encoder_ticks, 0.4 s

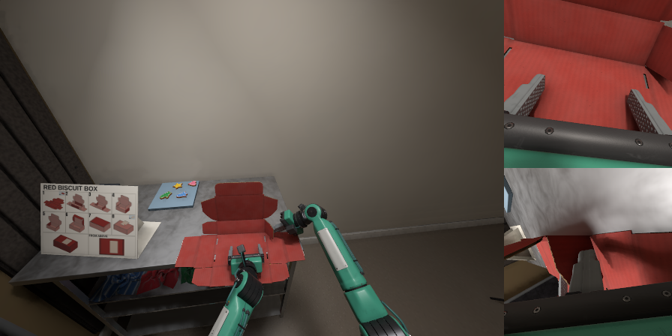R joints 22 17 -10 88 65 -83 30, 634 -163 904, 22 74 -64, -18 -61 -77, 0. L joints 1 -6 -38 99 -46 -52 46, 573 -29 877, 91 -2 -42, -2 -100 0, 108. Torso joints 731. Base. Camera 139 -11 1545, 85 -9 -52, -11 -99 0
2302,2243,1938,3051,2784,1105,2389,0,2061,1978,1621,3178,1525,1453,2566,108,731,0,0,2048

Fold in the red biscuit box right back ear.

2240,2178,1914,3131,2642,1204,2534,0,2064,1978,1626,3158,1546,1442,2557,108,730,0,0,2048
